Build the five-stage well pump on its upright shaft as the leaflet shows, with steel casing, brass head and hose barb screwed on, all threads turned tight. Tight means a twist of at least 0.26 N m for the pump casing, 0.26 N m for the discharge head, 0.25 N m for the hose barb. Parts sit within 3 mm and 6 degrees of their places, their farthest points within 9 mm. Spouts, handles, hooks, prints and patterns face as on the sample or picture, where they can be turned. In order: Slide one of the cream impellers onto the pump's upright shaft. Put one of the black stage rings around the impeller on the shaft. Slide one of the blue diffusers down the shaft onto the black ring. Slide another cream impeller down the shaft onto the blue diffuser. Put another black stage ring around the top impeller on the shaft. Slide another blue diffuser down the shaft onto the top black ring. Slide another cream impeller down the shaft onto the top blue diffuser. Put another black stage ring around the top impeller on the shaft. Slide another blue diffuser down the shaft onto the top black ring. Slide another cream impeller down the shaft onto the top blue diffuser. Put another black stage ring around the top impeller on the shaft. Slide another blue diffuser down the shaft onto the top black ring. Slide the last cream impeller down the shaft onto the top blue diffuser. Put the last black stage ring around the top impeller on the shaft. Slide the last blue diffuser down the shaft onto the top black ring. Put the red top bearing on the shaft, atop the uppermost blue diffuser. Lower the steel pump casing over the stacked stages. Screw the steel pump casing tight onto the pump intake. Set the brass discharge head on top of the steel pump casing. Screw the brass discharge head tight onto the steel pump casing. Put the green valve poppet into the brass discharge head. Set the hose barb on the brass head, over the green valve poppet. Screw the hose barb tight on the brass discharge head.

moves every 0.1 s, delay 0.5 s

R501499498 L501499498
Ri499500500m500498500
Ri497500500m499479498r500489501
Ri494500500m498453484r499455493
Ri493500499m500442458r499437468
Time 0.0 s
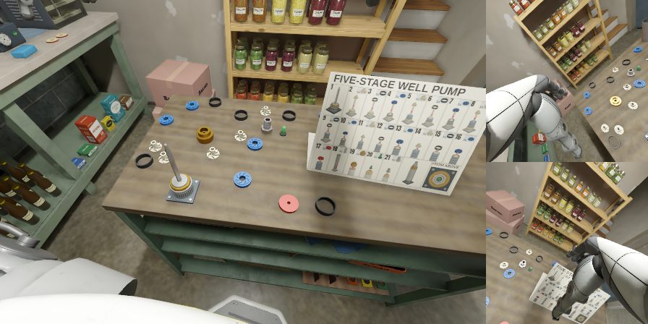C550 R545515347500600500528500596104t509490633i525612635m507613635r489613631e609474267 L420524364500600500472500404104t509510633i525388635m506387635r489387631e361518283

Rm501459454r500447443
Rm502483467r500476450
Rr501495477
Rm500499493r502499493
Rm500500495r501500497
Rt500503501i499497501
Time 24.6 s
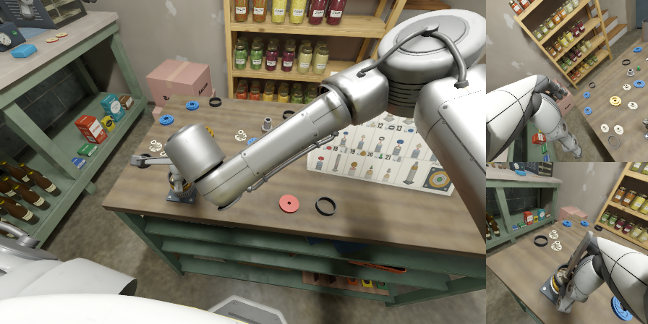C550 R459609330470595493488503599030t514519623i517581624m507548568r489546560e562532317 L420524363500600500472500404104t509510633i525388635m506387635r489387631e361518283

R500500498503500499500
R500502498
R500504498
R500504499
R501503499e498501500
R501503499e497502500
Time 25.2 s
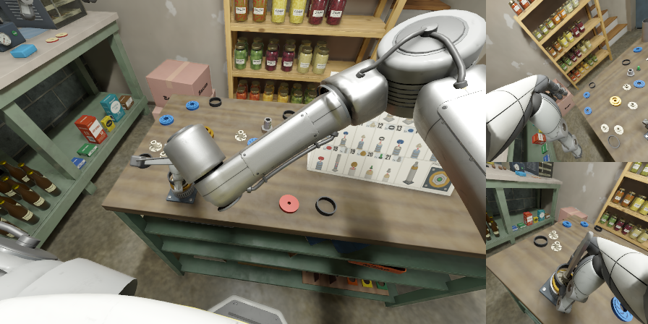C550 R458609330470595494487502599030t514519623i517581624m507548568r489546560e561532317 L420524363500600500472500404104t509510633i525388635m506387635r489387631e361518283

R501503499e498502500
R501504499
R501503499
hold
hold
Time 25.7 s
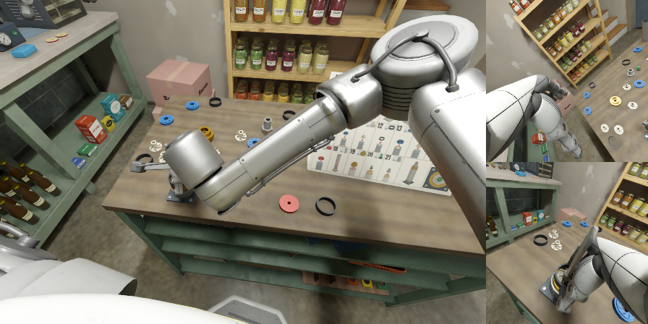C550 R458611330470595496488501599030t514519623i517581624m507548568r489546560e560533318 L420524363500600500472500404104t509510633i525388635m506387635r489387631e361518282

hold
Rt500505499i500495499
Rt500499500i500499500
Rt500500501i500501500
Rt500500501
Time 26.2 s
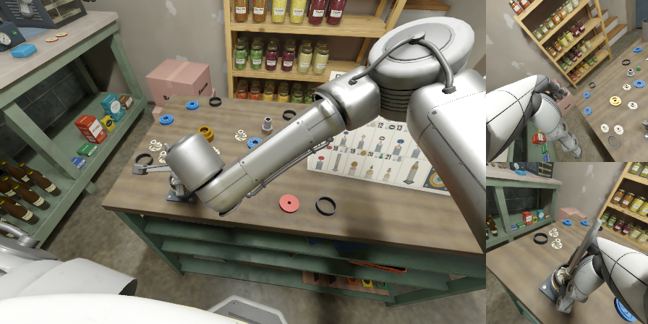C550 R458613330470595496488500599030t514519623i517581624m507548568r489546560e560534318 L420524363500600500472500404104t509510633i525388635m506387635r489387631e361518282

Rt500500502i500501500
Rt500499502i500501500
Rt499495505i500505504m500500501r500500501
Rt499496504i500507506m500499506r500498505
Rt499498502i499504504r500499506
Rt500501499m500500507r500499506
R500495498m500500506r500499506
R500488498m500500505
R501478499m500500503r500499503
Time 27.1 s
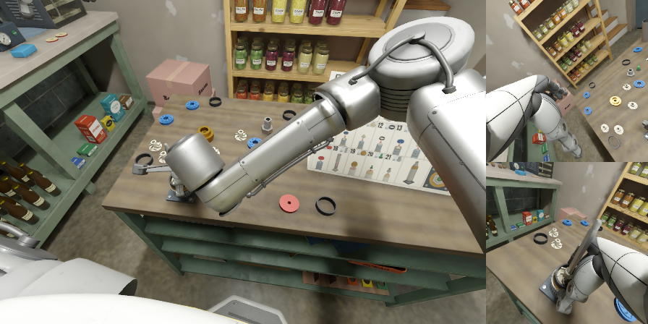C550 R458613330470595496488501599037t513514627i517586627m507548569r489546561e560534318 L420524363500600500472500404104t509510633i525388635m506387635r489387631e361518282

R501467499m500500502e502474496
R501461499r500500501e502468494
R500458498e504468493
R500458498t499498502i500501501e504470492
R501457499e504469491
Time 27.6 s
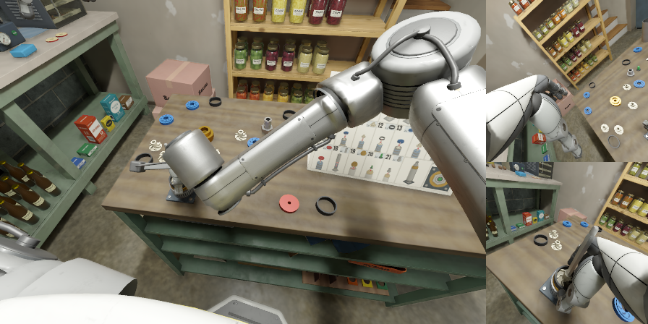C550 R458610330470595496488500599038t513514627i516589629m507547579r489544570e560532317 L420524363500600500472500404104t509510633i525388635m506387635r489387631e362518282

R501457499500501500500e504469490
R502456500500502500500i500500501e503470489
R509465506500506500500e505476490
R521482516500513500500
R531501525500515500500
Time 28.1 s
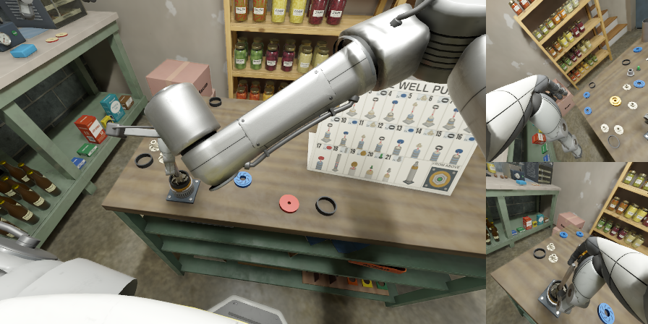C550 R458589330470595496488500599039t513513628i516589630m507547580r489544571e562517314 L420524363500600500472500404104t509510633i525388635m506387635r489387631e361518282

R536515529500514500500
R536522529501513500500
R535526528501512500500e516517504
R535526528500512500500
R535525528500512500500
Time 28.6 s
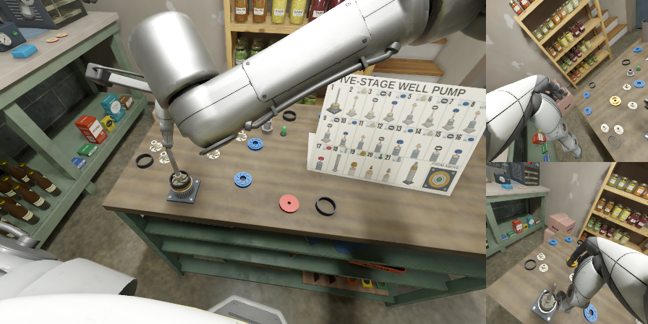C550 R464573336470595500501501600040t513512629i516590631m507547580r489544571e566504309 L420524363500600500472500404104t509510633i525388635m506387635r489387631e362518283

R535525528501512500500
R535526528501512500500e511520504
R535526528501512500500e510518503
R534526528501512500500
R533528526500512500500
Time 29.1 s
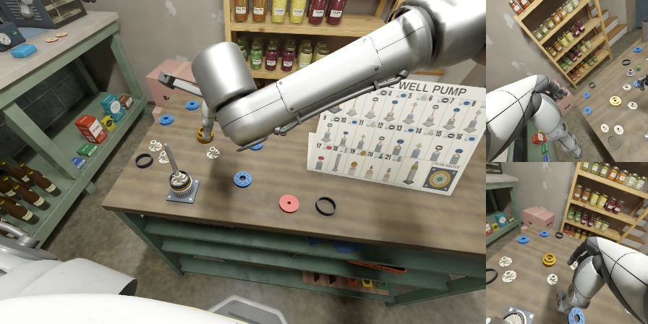C550 R483586352470595506524501597040t513512629i516590631m507547580r489544571e576512311 L420524363500600500472500404104t509510633i525388635m506387635r489387631e361518283

R530531524500512500500
R525532519501511499500e501524504
R517531513501510499500e494522505
R510526507501508500500e495520504
R505520502501505500500e495516503
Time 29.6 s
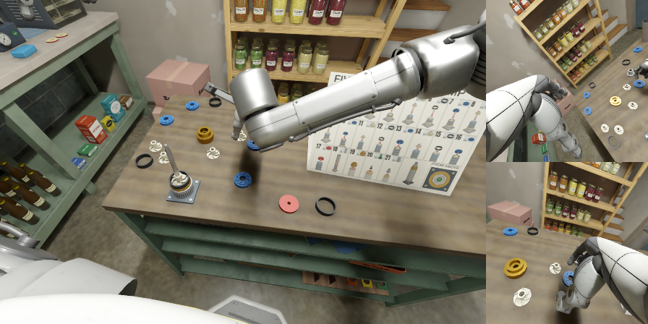C550 R501601368472595513545501589040t513512629i516590631m507547580r489544571e584523312 L420524363500600500472500404104t509510633i525388635m506387635r489387631e361518283

R503512500501503500500
R501504499
hold
hold
hold
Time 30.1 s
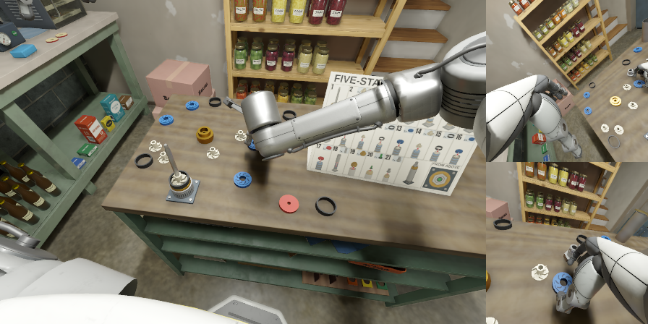C550 R511617377475595518560500580040t513512629i516590631m507547580r489544571e585535314 L420524363500600500472500404104t509510633i525388635m506387635r489387631e361518282

R499504499
R499509499
R500511499
R501510499t500502498i500499498
R501508499t501505495i500495495
R501504499
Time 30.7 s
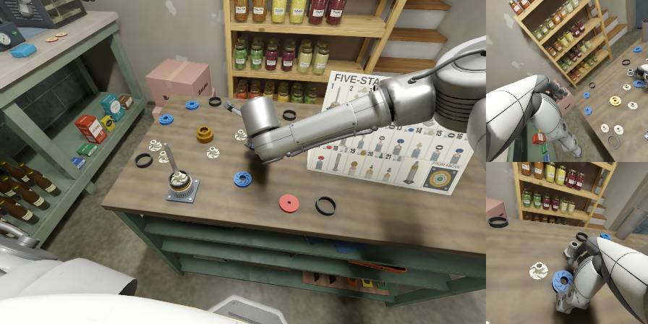C550 R512619377476595519561500579040t513512629i516590631m507547580r489544571e584537315 L420523363500600500472500404104t509510633i525388635m506387635r489387631e361518282

R501503498t501504496i500495495
R500503498t501503497i501496497
R500502499i501496498
R501501499t499500503i500499500
Rt499504504i500496500m500500498r500500498
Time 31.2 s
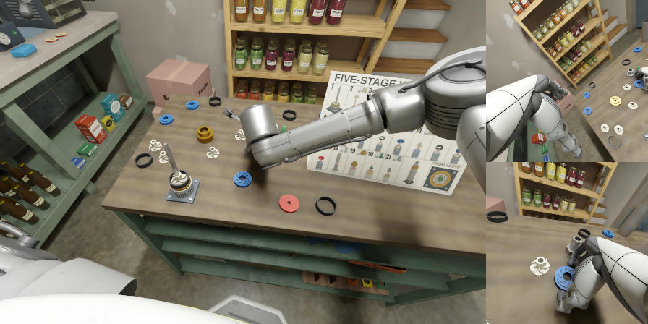C550 R511624377476595519561500579037t513514627i516587629m507547580r489544571e583541315 L420523363500600500472500404104t509510633i525388635m506387635r489387631e361518282

Rt500509503i501492499m500500496r500500497
Rt500509501i501491498r500500497
Rt500510499i501490497m500500497r500500497
Rt500509498m500500497r500500497
Rt501511497i502489497m500500497r500500497
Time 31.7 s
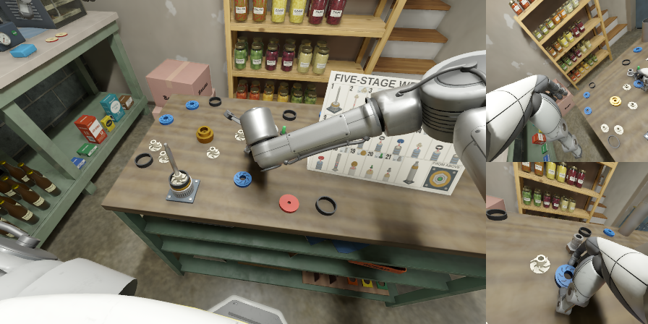C550 R511625377475595519561500579032t514517623i517582624m507547580r489544571e583542315 L420523363500600500472500404104t509510633i525388635m506387635r489387631e361518282

R501501499t501511497m500500497r500501497
R501495499t501511498m500500497r500501497
R500486499500500500500t501510498m500500497r500501497e498488500
R496474495500497500500t501511498m500500497r500501497
R492465491500494500500
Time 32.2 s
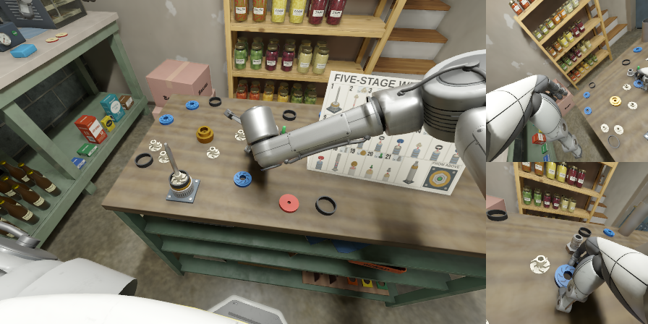C550 R511625377475595519561500579030t514518624i517581624m507547575r489544566e584542316 L420523363500600500472500404104t509510633i525388635m506387635r489387631e361518283

R485463484499492500500t501511498m500501498r500501498
R477463479499491500500e493473498
R473466475499491500500e490472498
R471468473499492500500
R470469472499492500500
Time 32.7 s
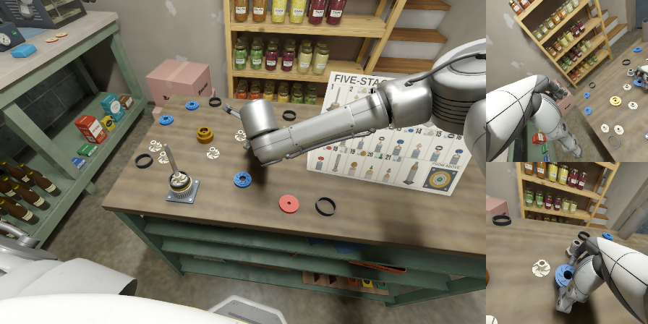C550 R510618376475595518559500581029t514519623i517581624m507547570r489545561e584538315 L420524363500600500472500404104t509510633i525388635m506387635r489387631e361518282

R470470472499492500500
R470471472499492501500e484481498
R469471472499491501500e482479497
R469470472499491500500e482479496
R470470472499492500500e481481496
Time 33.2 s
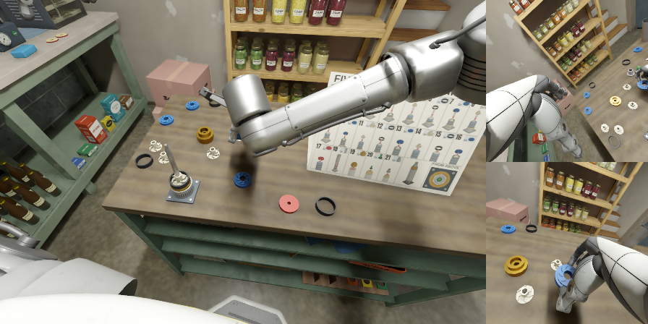C550 R496600364472595513546501589030t514519623i517581624m507548568r489546560e581524314 L420524363500600500472500404104t509510633i525388635m506387635r489387631e361518283

R470471472499492501500e481481495
R469472472499492501500
R469474472499491501500
R470478472499491501500
R475490476499491501500
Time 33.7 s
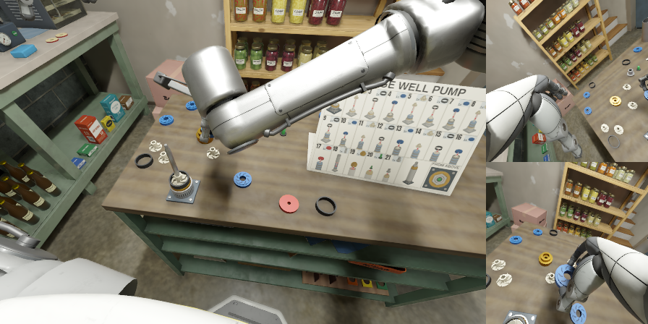C550 R479585349471595507531503595030t514519623i517581624m507548568r489546560e573513312 L420524363500600500472500404104t509510633i525388635m506387635r489387631e361518283

R480502481499491501500
R489511489500493501500
R496512495500496500500i501490498m500500499r500501500
R500508498
hold
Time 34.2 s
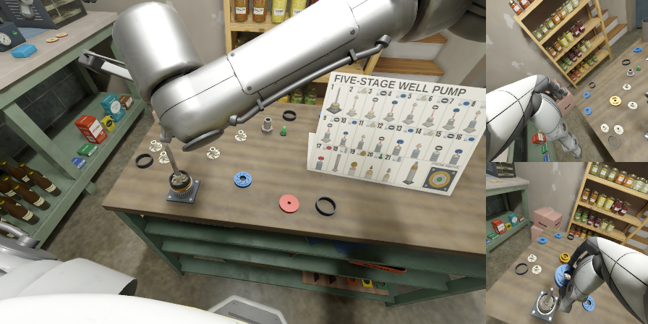C550 R463572334469595501516504599030t514519623i517581624m507548568r489546560e563504309 L420524363500600500472500404104t509510633i525388635m506387635r489387631e361518283

R501499498500500501500
hold
hold
R501500499502500499500
R501502498503501499500e494498499
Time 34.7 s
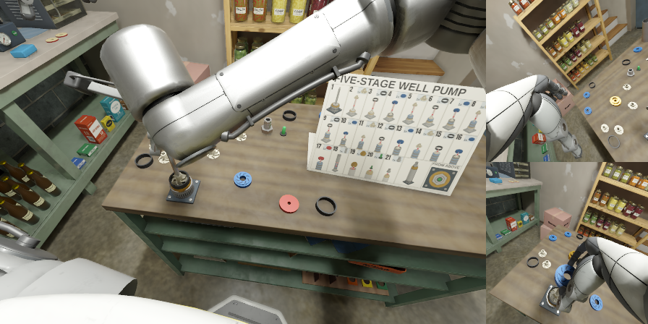C550 R458576331469595497507505600030t514519623i517581624m507548568r489547560e559507311 L420524363500600500472500404104t509510633i525388635m506387635r489387631e361518282

R500509497e493503501
R500518498501500500500e494511504
R501527499
R501532499
R501534498
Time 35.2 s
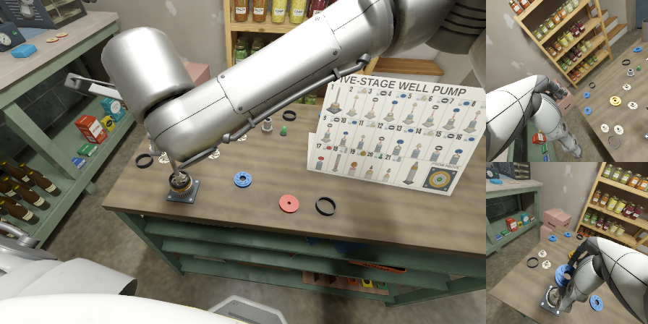C550 R458577331469595499507503600030t514519623i517581624m507548568r489547560e559507311 L420524363500600500472500404104t509510633i525388635m506387635r489387631e361518282

R501534498e493524507
R501531498e492521505
R501527498
R501520499
R501512499
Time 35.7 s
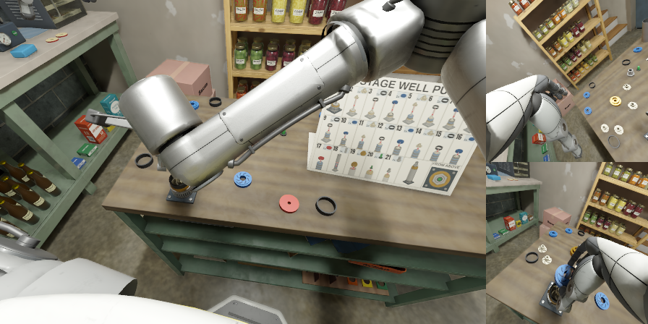C550 R458589331469595500508502600030t514519623i517581624m507548568r489547560e557513313 L420524363500600500472500404104t509510633i525388635m506387635r489387631e361518282

R501506498
hold
hold
hold
R500499499501500500500
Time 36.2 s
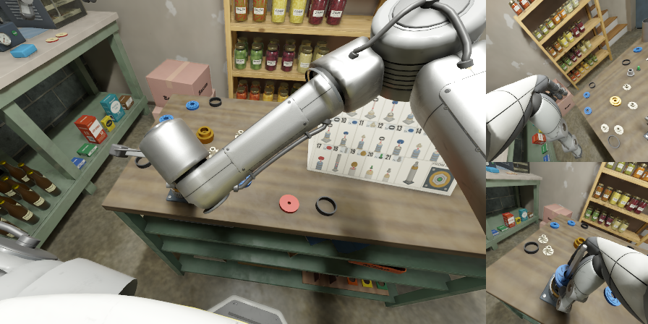C550 R458604330469595500508502600030t514519623i517581624m507548568r489547560e555524316 L420524363500600500472500404104t509510633i525388635m506387635r489387631e361518282

R500499500502499499500
R500500500
R501502499
R501504499
R501504499
R501504499
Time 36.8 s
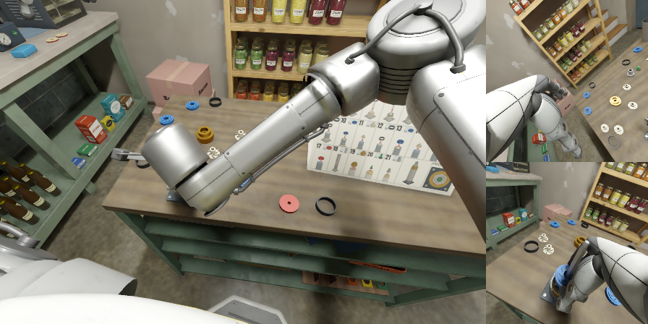C550 R458605330469595501508501600030t514519623i517581624m507548568r489547560e554526316 L420524363500600500472500404104t509510633i525388635m506387635r489387631e361518282

R501504499
R500504498
R500504498
R501503499
R501501499
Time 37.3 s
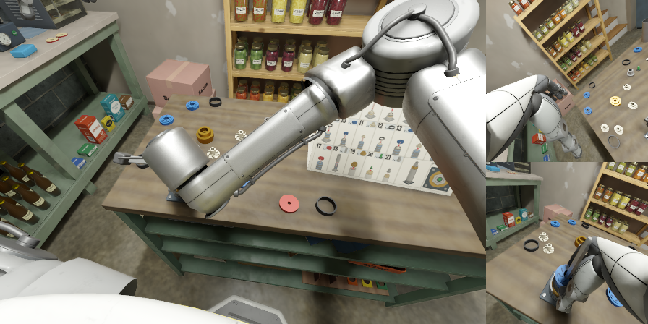C550 R458607331470595502507501600030t514519623i517581624m507548568r489547560e554527316 L420524363500600500472500404104t509510633i525388635m506387635r489387631e361518282

hold
hold
Rt501505499i500495499
Rt500501500i500499500
Rt500499501i500501500
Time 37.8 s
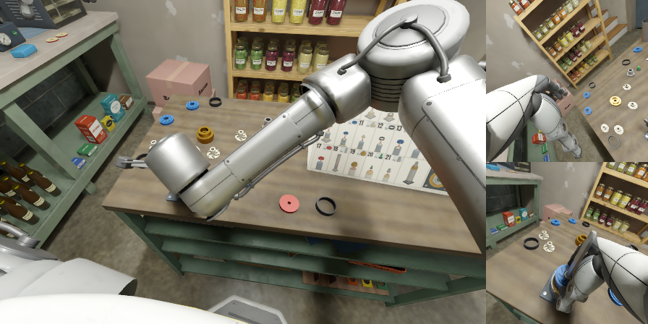C550 R458610331470595502507501600030t514519623i517581624m507548568r489547560e554529317 L420524363500600500472500404104t509510633i525388635m506387635r489387631e361518282

hold
Rt500499502i500501500
Ri500501500
Rt498493505i500505504m500500501
Rt499496504i500506505m500499506r500498505
Ri500504504
Rt500501499i500500501m500500506r500499506
R501495499t500501498m500500506r500499506
R501488499m500500506r500499505e499489498
R501477499r500499504
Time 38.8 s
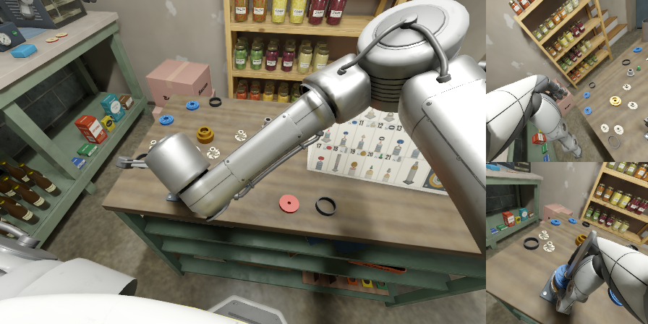C550 R458610331470595502507501600038t513513628i516586627m507548568r489547560e553529317 L420524363500600500472500404104t509510633i525388635m506387635r489387631e361518282

R500467498r500499502
R501461498t501503497i500496497m500500501
R501458499t501507495i500493495e505470492
R501457499t502510496i501491496e504470491
R500457498t501506500i500501500e504471490
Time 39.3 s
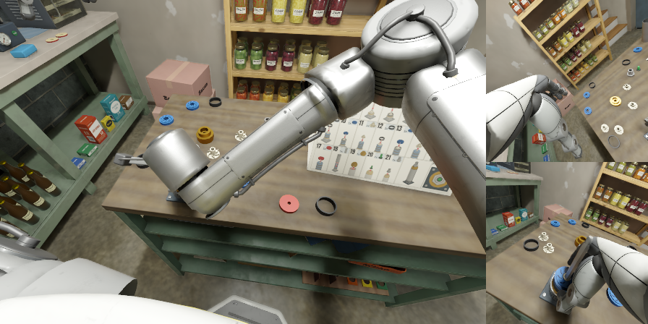C550 R458607331470595502507501600038t513514627i516588629m507547579r489544569e554527316 L420524363500600500472500404104t509510633i525388635m506387635r489387631e361518282

R504461504500498500500t499500502i500498499m500500499r500500499
R512467515500496500500t499494502i500497499m499500500r500500501
R521483526500495500500t500498498i500497499r500500501
R527503534500495500500t500502498i500497500m500500501
R529518538500495500500t501504498i500497500e529520505
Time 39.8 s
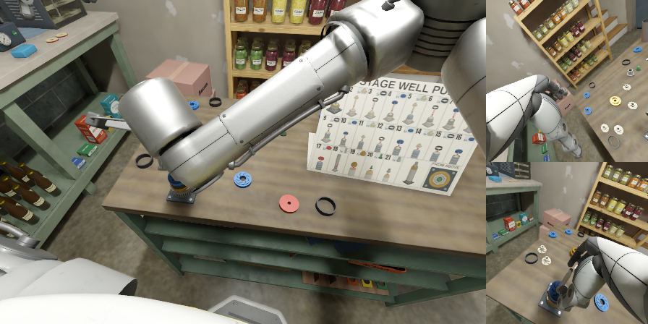C550 R458585331470595502507500600026t515521623i517580624m507547580r489543571e557513313 L420524363500600500472500404104t509510633i525388635m506387635r489387631e361518283

R529523538500496500500t501504499e526522505
R528523536501496500500e524523504
R528524536501496500500t501503500e523524503
R529524536501497501500t500502500i500497499r500500499e519525503
R529524537501497501500t500505499i501494498m500500497r500500497e518523502
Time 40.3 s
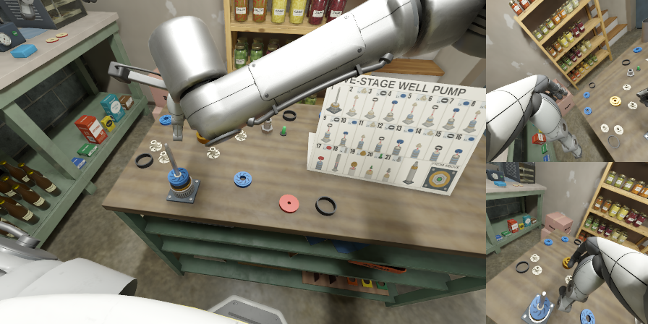C550 R467577343470596499499501600026t515520623i517578624m506547580r489543572e568508311 L420524363500600500472500404104t509510633i525388635m506387635r489387631e361518283

R528524536501496500500t500502500i500501500m500500499r500500499
R528525536500496500500m500500501r500500501
R527527535500496500500m500500502
R525529532501496500500e503522503
R520530526501497500500
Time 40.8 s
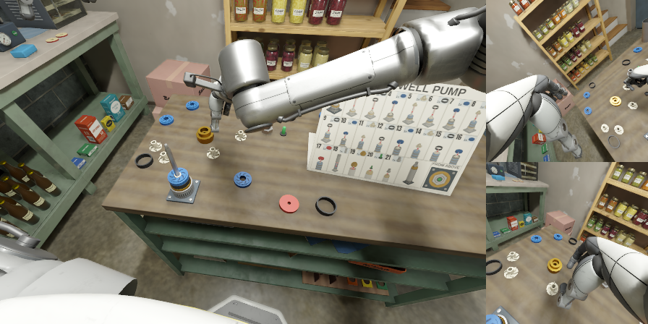C550 R482591364471596497492501600020t515524622i517574623m507547580r489543571e582520312 L420524363500600500472500404104t509510633i525388635m506387635r489387631e361518283

R515531518501497500500
R509527509
R504520503501499500500
R501512500
hold
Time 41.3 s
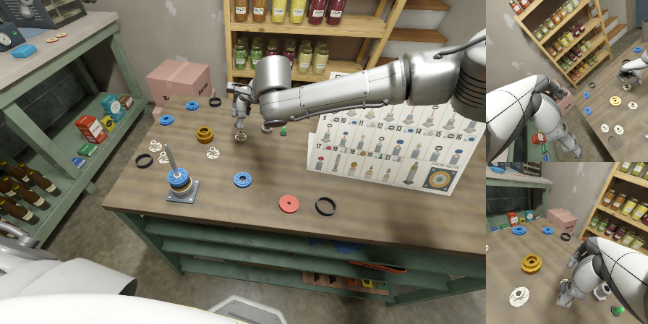C550 R496606383471596494484501599019t516526622i517576624m507547580r489543571e587531313 L420524363500600500472500404104t509510633i525388635m506387635r489387631e361518282

hold
hold
hold
R501504499500500501500
R501509499
